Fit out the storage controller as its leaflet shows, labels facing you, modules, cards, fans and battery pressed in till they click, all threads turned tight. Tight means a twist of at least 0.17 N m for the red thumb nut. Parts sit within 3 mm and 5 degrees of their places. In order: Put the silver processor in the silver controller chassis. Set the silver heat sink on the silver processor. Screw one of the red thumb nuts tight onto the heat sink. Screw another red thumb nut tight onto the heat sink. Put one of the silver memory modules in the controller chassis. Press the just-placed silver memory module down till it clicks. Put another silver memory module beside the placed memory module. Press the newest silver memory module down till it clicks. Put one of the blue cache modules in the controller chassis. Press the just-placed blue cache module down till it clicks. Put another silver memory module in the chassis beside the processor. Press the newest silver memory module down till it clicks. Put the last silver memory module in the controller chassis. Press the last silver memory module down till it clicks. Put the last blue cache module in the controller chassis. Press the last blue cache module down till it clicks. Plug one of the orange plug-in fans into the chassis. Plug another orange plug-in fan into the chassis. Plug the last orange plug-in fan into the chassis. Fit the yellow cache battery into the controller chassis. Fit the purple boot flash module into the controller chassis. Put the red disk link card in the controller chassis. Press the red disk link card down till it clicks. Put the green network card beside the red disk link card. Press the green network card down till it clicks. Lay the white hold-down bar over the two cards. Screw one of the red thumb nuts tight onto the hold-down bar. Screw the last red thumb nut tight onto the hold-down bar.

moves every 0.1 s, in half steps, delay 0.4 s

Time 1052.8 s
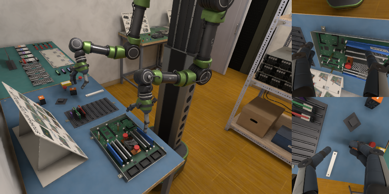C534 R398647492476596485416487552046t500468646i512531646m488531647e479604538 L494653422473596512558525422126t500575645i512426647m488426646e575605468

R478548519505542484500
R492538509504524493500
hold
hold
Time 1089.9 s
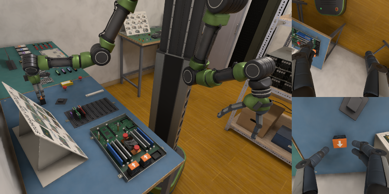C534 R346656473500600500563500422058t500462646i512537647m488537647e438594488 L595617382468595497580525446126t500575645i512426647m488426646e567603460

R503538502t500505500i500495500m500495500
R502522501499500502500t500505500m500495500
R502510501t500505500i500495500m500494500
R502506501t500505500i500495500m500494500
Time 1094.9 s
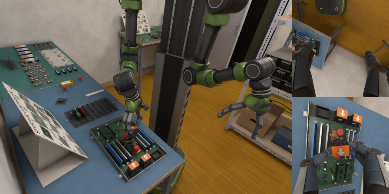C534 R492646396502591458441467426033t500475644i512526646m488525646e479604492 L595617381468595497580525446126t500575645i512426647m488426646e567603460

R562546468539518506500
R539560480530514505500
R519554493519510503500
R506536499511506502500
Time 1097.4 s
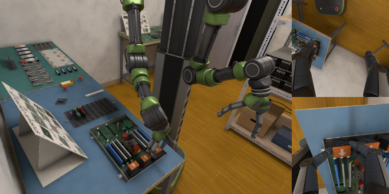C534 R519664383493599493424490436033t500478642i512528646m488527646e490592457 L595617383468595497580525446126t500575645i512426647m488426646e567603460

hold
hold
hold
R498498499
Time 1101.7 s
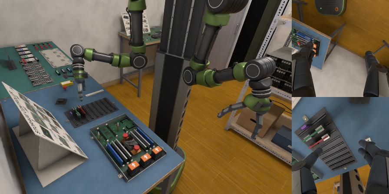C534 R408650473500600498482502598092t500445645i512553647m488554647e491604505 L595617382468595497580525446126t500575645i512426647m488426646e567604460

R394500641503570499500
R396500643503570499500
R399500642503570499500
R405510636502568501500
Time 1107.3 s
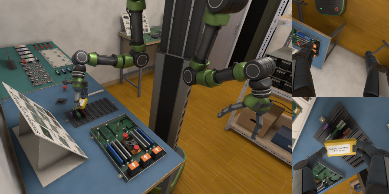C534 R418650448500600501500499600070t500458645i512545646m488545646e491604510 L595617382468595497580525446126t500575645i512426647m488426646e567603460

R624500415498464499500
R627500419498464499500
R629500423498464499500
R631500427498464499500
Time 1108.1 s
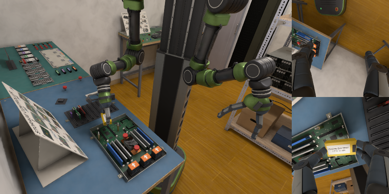C534 R457650420499600501461499592070t500458645i512545646m488545646e484604514 L595617382468595497580525446126t500575645i512426647m488426646e567604460

R638500435499464497500
R639500436498464499500
R637502440498464499500
R633506442498466499500
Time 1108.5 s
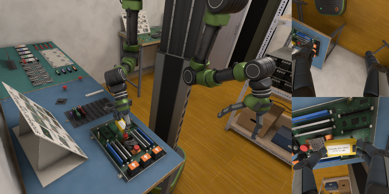C534 R479650409499600501444498583070t500458645i512545646m488545646e480605508 L595617382468595497580525446126t500575645i512426647m488426646e567604460

R608508452499472497500
R569504470
hold
hold
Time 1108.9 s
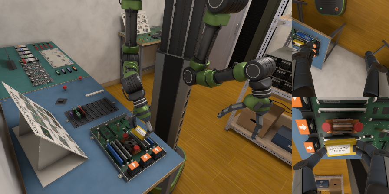C534 R501650399499600501428498569070t500458645i512545646m488545646e480605496 L595617381468595497580525446126t500575645i512426647m488426646e567603460

hold
hold
hold
hold
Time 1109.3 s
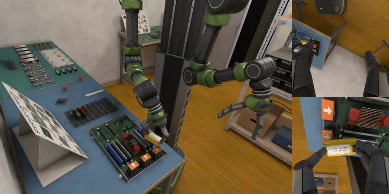C534 R515652393499600501420499560070t500458645i512545646m488545646e483604487 L595617381468595498580526446126t500575645i512426647m488426646e567603460

R499500502
R498500503
hold
hold
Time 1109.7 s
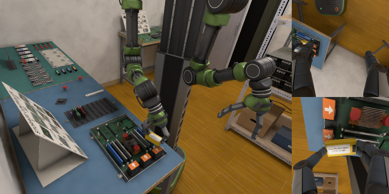C534 R515652393500600500420499560070t500458645i512545646m488545646e483603487 L595617382468595497580525446126t500575645i512426647m488426646e567603460

hold
R501496503
R501488503e500490500 L501488503e500490500
R501472503e500474500 L501472503e500474500
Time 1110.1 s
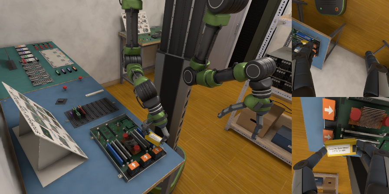C534 R515652393500600501420499560070t500458645i512545646m488545646e483603487 L595617381468595498580526446126t500575645i512426647m488426646e567604460

R501452503e500458500 L501452503e501458498
R501438503e501448498 L500438504e503448495
R500434504e501444498 L500434504e503446495
R499434502e501444498 L498436503e503446495
R499440502e500446500 L499442502e501446498
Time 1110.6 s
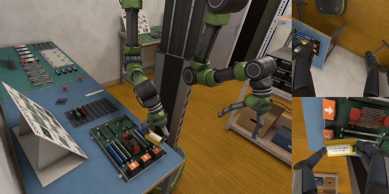C534 R515650393500600500420499560070t500458645i512545646m488545646e483602487 L595616381468595498580526446126t500575645i512426647m488426646e567602460

R499446502e500446500 L499446502e499446502
R501458503e499446502 L501458503e496444510
hold
hold
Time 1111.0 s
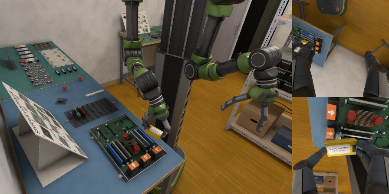C534 R515640393500600500420499560070t500458645i512545646m488545646e483594487 L595606382468595497580525446126t500575645i512426647m488426646e568594459

hold
hold
R499496502
B497495494
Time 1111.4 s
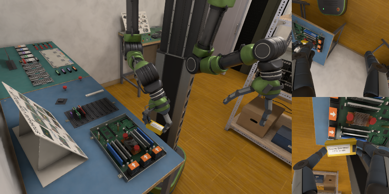C534 R515633393500600500420500560070t500458645i512545646m488545646e483585487 L595599381468595498580526446126t500575645i512426647m488426646e567585460

B489485482
B480473466
B473463454
B468457448
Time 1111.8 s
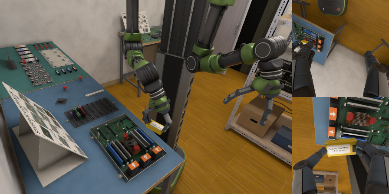C534 R515633393500600501420499560070t500458645i512545646m488545646e483585487 L595599381468595498580526446126t500575645i512426647m488426646e567585460

B468457448
B472462453
B479471463
B488484479
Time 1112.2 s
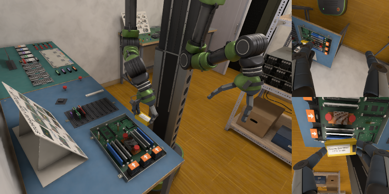C534 R498633410500600501427499569070t500458645i512545646m488545646e478585505 L577599390468595501574526437126t500575645i512426647m488426646e559585470

hold
L504506486
hold
hold
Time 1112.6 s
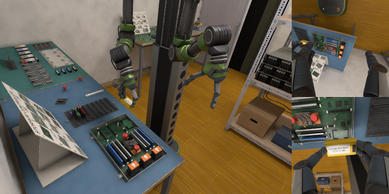C534 R480633436500600500437500578070t500458645i512545646m488545646e473585532 L556597406469595504565525428126t500575645i512426647m488426646e549585486

hold
hold
hold
hold
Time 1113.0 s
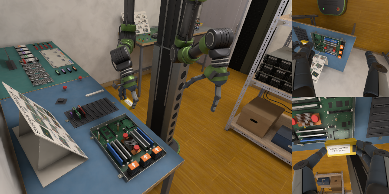C534 R481633432500600501437499578070t500458645i512545646m488545646e473585533 L557599402468595506565526428126t500575645i512426647m488426646e548585486

hold
hold
hold
R500498504
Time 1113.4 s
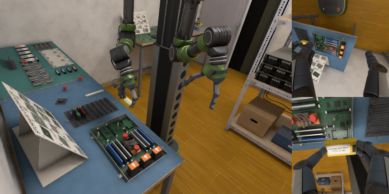C534 R481633435500600500437500578070t500458645i512545646m488545646e473585534 L556598405469595505565525428126t500575645i512426647m488426646e548585487

hold
R500502504
R501536503
R501576503
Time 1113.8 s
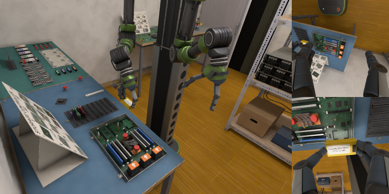C534 R481633434500600501437499578070t500458645i512545646m488545646e473585534 L556599403469595505565526428126t500575645i512426647m488426646e548585487

R501612503
R500626504
R500618504498500499500
R500600504
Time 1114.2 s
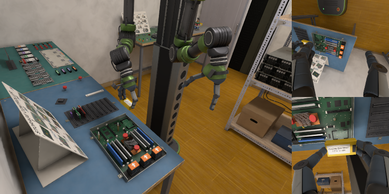C534 R481636434500600500437499578070t500458645i512545646m488545646e473585534 L556598404469595505565525428126t500575645i512426647m488426646e548585487

R500566504
hold
R501512503
hold
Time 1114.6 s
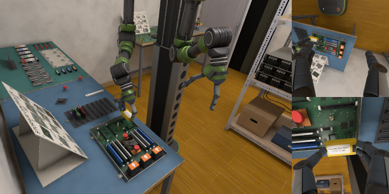C534 R481655434500600501437499578070t500458645i512545646m488545646e473585533 L556599404469595505565525428126t500575645i512426647m488426646e548585487

hold
hold
R501502503
R502506501
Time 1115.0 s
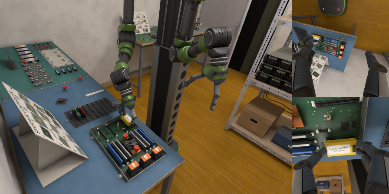C534 R481662434500600500437500578070t500458645i512545646m488545646e472584532 L556598404469595505565525428126t500575645i512426647m488426646e548585487

R503512502
R503518502
R501520503
R501522503
R501522503
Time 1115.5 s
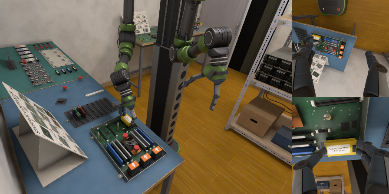C534 R481663434500600500437500578070t500458645i512545646m488545646e472584531 L556598404469595505565525428126t500575645i512426647m488426646e548585487

R501524503
R501526503
R501526503
R500524504
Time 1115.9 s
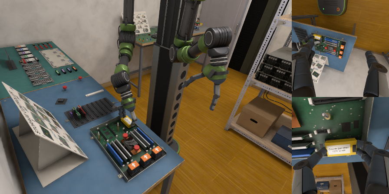C534 R481666434500600500437500578070t500459644i512545646m488545646e472584530 L556598404469595505565525428126t500575645i512426647m488426646e548585487

hold
hold
hold
R500508504
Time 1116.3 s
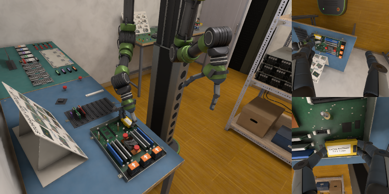C534 R481667434500600500437500578070t500460644i512546646m488546646e472584529 L556598404469595505565525428126t500575645i512426647m488426646e548585487

R500496504
R501494503
R501494503
hold
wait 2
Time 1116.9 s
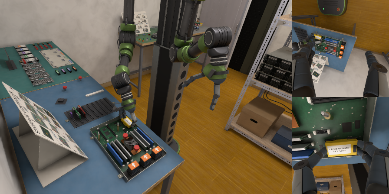C534 R481667434500600500437500578070t500460644i512546646m488546646e473584529 L556599404468595505565525428126t500575645i512426647m488426646e548585487

hold
Rt500517497i500485499m500485499
R501498503t500501500i500500501m500500501
Rt500499500i500501500m500501500
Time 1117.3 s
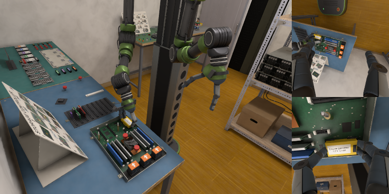C534 R481667434500600500437500578070t500460644i512546646m488546646e473584530 L556598404469595505565526428126t500575645i512426647m488426646e548585486

Rt500498500i500503500m500503500
Rt500497500i500503500m500503500
Rt500492500i500505500m500505500
Rt500491501i500503500m500504500
Rt500494501i500499500m500500499
Rt500498501m500498500
Rm500497500
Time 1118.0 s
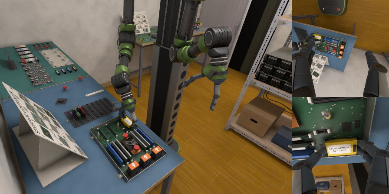C534 R481667434500600500437500578077t500456644i512550646m488550647e473584530 L556598404469595505565525428126t500575645i512426647m488426646e548585487

R501498503m500499500
R501496503m500499500
R501482503
R501460503500498500500
R496446502500486500500t500509500i500491500m500491500
R493446503500466500500t500512500i500487500m500487500
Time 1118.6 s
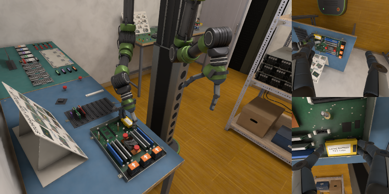C534 R481667434500600500437500578084t500449645i512550646m488550646e472584530 L556598404469595505565525428126t500575645i512426647m488426646e548585487

R482454505500444500500t500512500i500488500m500487500
R468462506501424498500t500512500i500488500m500488500
R454468506501408498500t500512500i500488500m500488500
R445474505499398497500t500512500i500488500m500488500
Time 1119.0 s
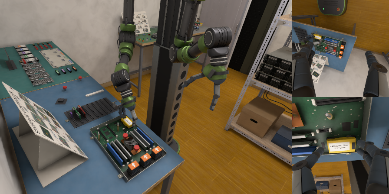C534 R481662434500600500435500576081t500450645i512548646m488548646e472584531 L556598404469595505565526428126t500575645i512426647m488426646e548585487

R439480504498392499500t500512500i500488500m500488500
R435484502496390500500t500512500i500488500m500488500
R433486498489390503500t500512500i500488500m500488500
R432488495483390504500t500504499i500497500m500497500
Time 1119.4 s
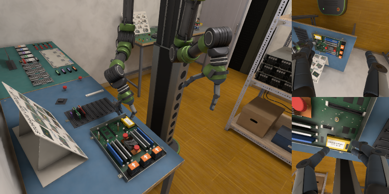C534 R477655434500600501412500548051t500466646i512534646m488533646e471583527 L556598404469595505565525428126t500575645i512426647m488426646e548585487

R432490492480392509500t500514495i500489497m500490497
R430492494479392515500t500502499i500498499m500499499
R431492497478392519500t500513496i500490497m500490497
R431492501480392525500t500497503i500501502m500501502
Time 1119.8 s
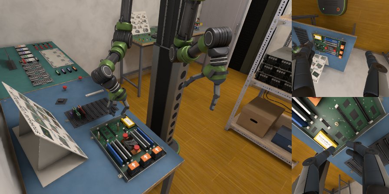C534 R466653434500600498401500490023t500480646i512520647m488519647e466580517 L556598404469595505565525428126t500575645i512426647m488426646e548585487

R433490505483394527500t500505498i500495499m500495499
R434490511491394530500t500494503i500503502m500503502
R434490518501392529500
R437490522512392526500
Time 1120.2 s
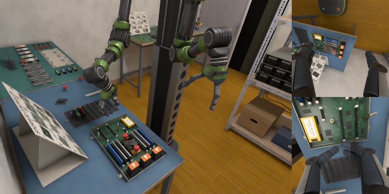C534 R455652432498599485424489436009t500488643i512513645m488514645e463578512 L556598404469595505565525428126t500575645i512426647m488426646e548585487

R437492524519392522500t500497501
R437492524525394516500
R438492523529392511500
R438490520528392508500
